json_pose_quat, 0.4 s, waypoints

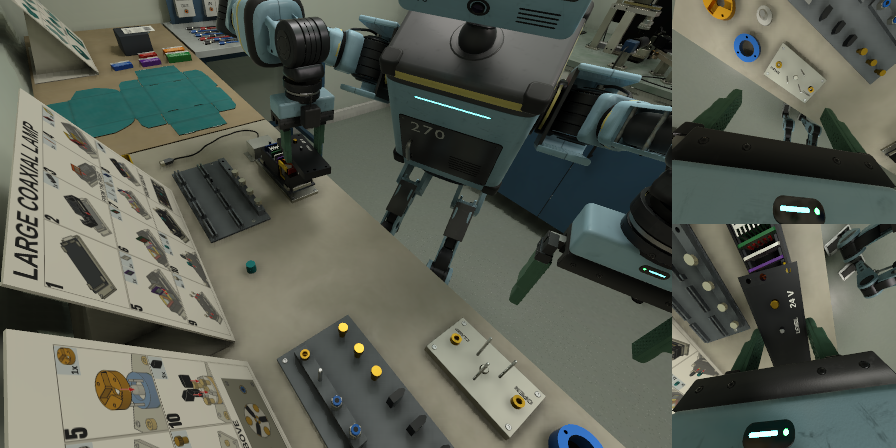R 434 -218 972, 1 -1 -100, -87 50 -1, 57. L 618 274 1049, 0 0 -100, 0 -100 0, 110. Base. Camera 912 132 1349, -63 -34 -70, -52 85 6
{"right": {"position": [0.434, -0.218, 0.972], "rotation": [0.003, -0.501, 0.865, -0.005], "gripper": 0.057}, "left": {"position": [0.618, 0.274, 1.049], "rotation": [0.002, -1.000, -0.001, -0.001], "gripper": 0.110}, "base": [0.000, 0.000, 0.000]}

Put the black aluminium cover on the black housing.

{"right": {"position": [0.356, -0.270, 0.958], "rotation": [-0.001, -0.553, 0.833, -0.002], "gripper": 0.048}, "left": {"position": [0.617, 0.273, 1.049]}}
